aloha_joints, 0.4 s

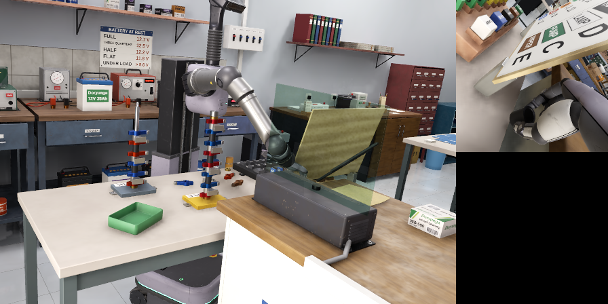R joints 110 33 13 71 37 -32 -113, 586 -225 90, 9 5 -99, 60 79 10, 10, tips 13 24 105, 13 55 105, 5 37 56, -8 34 50. Torso joints 809. Base. Camera 1017 -1630 586, -44 86 -26, 87 48 10
[1.916, 0.568, 0.231, 1.245, 0.637, -0.567, -1.964, 0.12, 0.013, 0.024, 0.105, 0.013, 0.055, 0.105, 0.005, 0.037, 0.056, -0.008, 0.034, 0.050, 0.809, 0.000, 0.000, 0.000]

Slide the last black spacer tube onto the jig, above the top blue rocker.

[2.135, 0.678, 0.163, 1.462, 0.646, -0.368, -1.970, 0.00, 0.014, 0.031, 0.103, 0.014, 0.049, 0.103, 0.005, 0.037, 0.057, -0.008, 0.034, 0.051, 0.810, 0.000, 0.000, 0.000]
